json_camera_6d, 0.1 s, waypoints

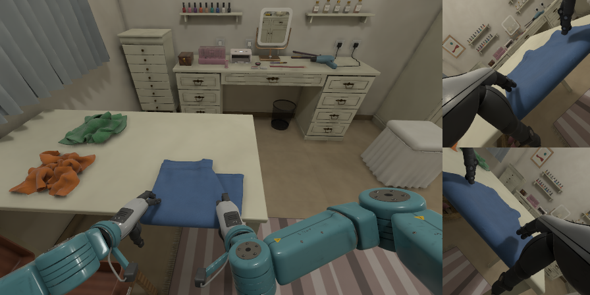R 8 209 510, -5 53 85, -16 -84 51, 96, tips 15 -12 123, 21 106 124, 4 106 125. L -203 204 517, 6 53 85, -17 84 -51, 96, tips 15 12 123, 22 -105 124, 4 -106 125. Base. Head -5 41. Camera 1306, 0 -76 -65
{"right": {"position": [0.008, 0.209, 0.510], "rotation": [-0.986, 0.106, -0.126, -0.156, -0.843, 0.514], "gripper": 0.096, "thumb": [0.015, -0.012, 0.123], "index": [0.021, 0.106, 0.124], "middle": [0.004, 0.106, 0.125]}, "left": {"position": [-0.203, 0.204, 0.517], "rotation": [0.984, 0.115, -0.139, -0.171, 0.841, -0.514], "gripper": 0.096, "thumb": [0.015, 0.012, 0.123], "index": [0.022, -0.105, 0.124], "middle": [0.004, -0.106, 0.125]}, "base": [0.000, 0.000, 0.000], "head": [-0.088, 0.714]}

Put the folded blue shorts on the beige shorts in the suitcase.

{"right": {"position": [0.008, 0.218, 0.517], "rotation": [-0.986, 0.111, -0.122, -0.147, -0.927, 0.346], "gripper": 0.096, "thumb": [0.015, -0.013, 0.124], "index": [0.021, 0.105, 0.125], "middle": [0.004, 0.106, 0.125]}, "left": {"position": [-0.202, 0.211, 0.523], "rotation": [0.984, 0.117, -0.138, -0.159, 0.925, -0.346], "gripper": 0.095, "thumb": [0.015, 0.012, 0.123], "index": [0.022, -0.105, 0.125], "middle": [0.004, -0.106, 0.125]}, "base": [0.000, 0.000, 0.000], "head": [-0.088, 0.708]}
